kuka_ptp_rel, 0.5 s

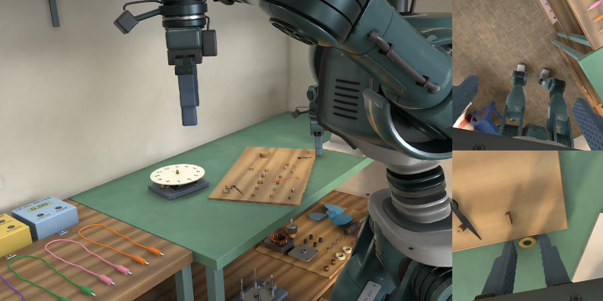R joints -49 45 65 60 62 -83 -48, -5 -736 20, -3 1 -100, -31 -95 0, 27. L joints 126 38 -98 105 -59 97 -114, 392 140 410, 0 0 -100, 0 -100 0, 110. Torso joints 448. Base. Camera 352 837 571, -1 -95 -32, -100 3 -5

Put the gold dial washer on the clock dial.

R: PTP_REL {A1 0.62, A2 -0.06, A3 -0.74, A4 -0.68, A5 -0.17, A6 0.69, A7 -0.26}
